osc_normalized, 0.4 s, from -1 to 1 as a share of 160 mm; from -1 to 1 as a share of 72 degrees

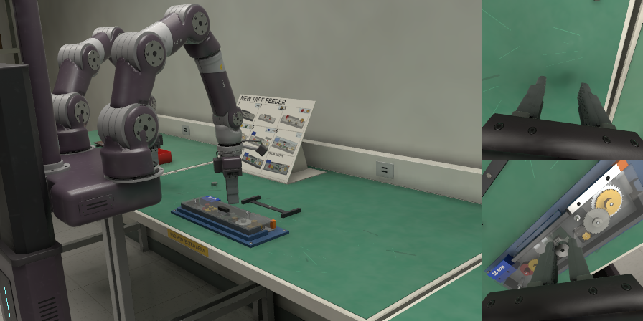R 381 -113 75, -1 1 -100, -51 -86 -1, 20. L 412 402 68, 0 0 -100, 18 98 0, 50. Base. Camera -441 -1244 527, 59 77 -24, 78 -62 -6

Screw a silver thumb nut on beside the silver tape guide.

[0.068, -0.212, -0.050, 0.001, 0.001, 0.126, 1.00, 0.000, 0.000, 0.000, 0.000, 0.000, 0.000, -0.07, 0.000, 0.000, 0.000]
